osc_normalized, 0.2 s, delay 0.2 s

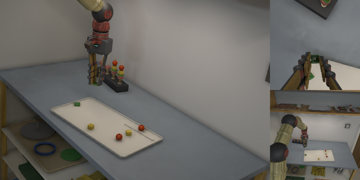R 665 105 87, 0 0 -100, 64 -77 0, 21. Base. Camera 124 -1247 691, 43 81 -40, 90 -42 12

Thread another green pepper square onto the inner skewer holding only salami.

[-0.004, -0.027, 0.007, 0.007, -0.002, 0.000, 0.77, -0.001, -0.007, 0.000]
